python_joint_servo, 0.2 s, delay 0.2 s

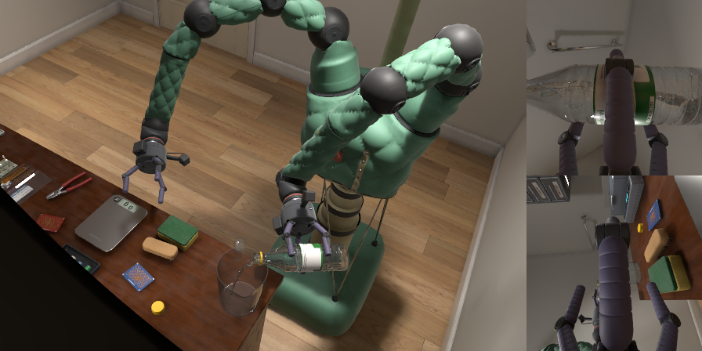R joints 50 47 34 64 88 72 -101, 590 -402 128, 83 56 -9, 22 -46 -86, 102. L joints -25 53 54 66 -122 99 12, 586 58 186, 81 59 0, -49 68 -55, 83. Torso joints 273. Camera 1156 185 1034, -63 -29 -72, -49 87 8
right.servo_j([0.879, 0.821, 0.590, 1.122, 1.537, 1.259, -1.764])
right.gripper.move(0.102)
left.servo_j([-0.433, 0.933, 0.941, 1.160, -2.126, 1.721, 0.206])
left.gripper.move(0.083)
torso.move(0.273)

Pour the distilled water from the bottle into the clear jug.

left.servo_j([-0.445, 0.911, 0.927, 1.189, -2.115, 1.718, 0.101])
left.gripper.move(0.073)
